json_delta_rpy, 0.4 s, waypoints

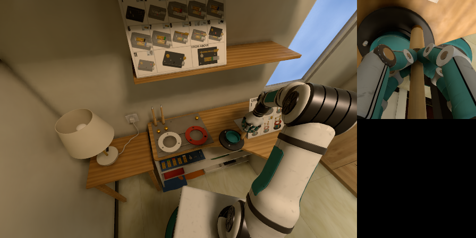R 603 -138 134, 0 0 -100, -100 -5 0, 7, tips 0 -12 146, 13 -4 147, 7 9 146, -6 8 146, -10 -3 147. Camera 19 202 817, 64 13 -75, 20 -98 0

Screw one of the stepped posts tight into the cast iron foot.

{"arm": {"position": {"x": 0.4, "y": -2.1, "z": 6.0}, "rotation": {"roll": -0.3, "pitch": -0.1, "yaw": 18.8}, "grip": 0.06, "thumb": {"thumb_x": 0.0, "thumb_y": -1.1, "thumb_z": 0.1}, "index": {"index_x": 1.2, "index_y": -0.1, "index_z": 0.2}, "middle": {"middle_x": 1.0, "middle_y": 1.5, "middle_z": 0.0}, "ring": {"ring_x": -0.8, "ring_y": 0.6, "ring_z": -0.1}, "little": {"little_x": -0.6, "little_y": -0.8, "little_z": -0.1}}}
